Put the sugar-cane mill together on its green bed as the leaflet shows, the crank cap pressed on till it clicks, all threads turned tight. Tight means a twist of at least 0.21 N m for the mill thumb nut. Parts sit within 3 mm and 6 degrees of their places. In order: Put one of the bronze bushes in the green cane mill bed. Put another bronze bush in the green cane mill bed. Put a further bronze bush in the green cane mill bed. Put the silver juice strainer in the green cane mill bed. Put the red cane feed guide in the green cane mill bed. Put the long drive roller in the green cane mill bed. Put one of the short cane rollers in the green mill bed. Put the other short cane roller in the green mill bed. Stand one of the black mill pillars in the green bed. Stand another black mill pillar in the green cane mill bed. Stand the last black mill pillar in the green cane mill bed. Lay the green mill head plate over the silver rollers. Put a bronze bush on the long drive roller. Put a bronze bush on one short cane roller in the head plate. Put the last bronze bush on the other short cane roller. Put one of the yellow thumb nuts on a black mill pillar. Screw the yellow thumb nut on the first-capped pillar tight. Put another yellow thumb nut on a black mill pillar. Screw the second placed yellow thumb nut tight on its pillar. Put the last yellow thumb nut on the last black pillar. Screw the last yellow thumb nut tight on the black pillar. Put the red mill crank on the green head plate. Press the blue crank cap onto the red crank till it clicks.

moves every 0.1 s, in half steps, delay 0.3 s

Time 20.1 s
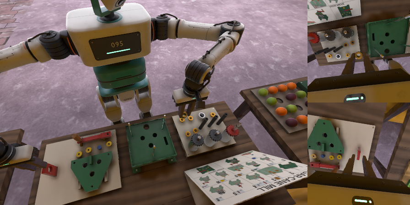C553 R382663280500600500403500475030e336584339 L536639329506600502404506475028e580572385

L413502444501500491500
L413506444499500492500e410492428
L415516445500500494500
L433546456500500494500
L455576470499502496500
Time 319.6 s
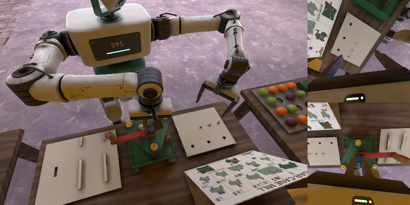C553 R501628308501600500400501492021e426567310 L577645347500600500421500561127e591573420

hold
R500498500
R500500500501498502513
hold
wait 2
R500498500
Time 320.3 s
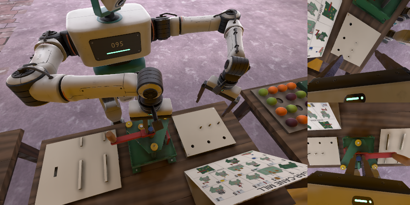C553 R501628308501600500400501491021e426567310 L577645347500600500421500561127e591573420

R500486500
R500466500
R499442503
R496422506500500500540
R491414518500500500540
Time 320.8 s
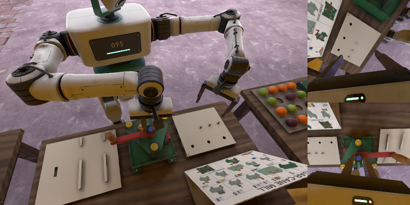C553 R501623308500600500400500491034e426565311 L577645347500600500421500561127e591573420

R486416530500502500540e497448516
R483420539500500500540e490440520
R481428540500500500540e488438523
R485460530501500502540
R491492518501500502540
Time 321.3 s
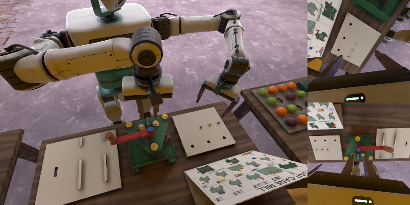C553 R498602314501600500400501492053e425552315 L577645347500600500421500561127e591573420

R496506508500500500540
R499504503502500499529
hold
R502500499500500500500
hold
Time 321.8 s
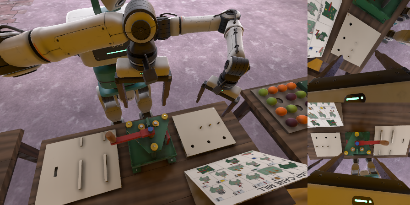C553 R496598318500600500400500492128e423548316 L577645347500600500421500561127e591573420

hold
hold
hold
hold
hold
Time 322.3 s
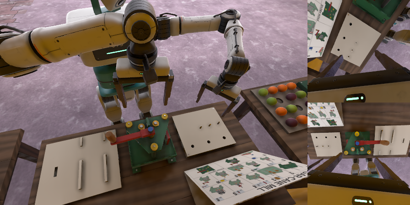C553 R496598318500600500400500492128e423548316 L577645347500600500421500561127e591573420

hold
hold
hold
hold
hold
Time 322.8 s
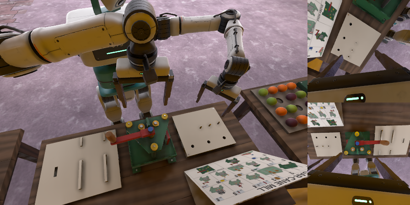C553 R496598318500600500400500492128e423548316 L577645347500600500421500561127e591573420

done
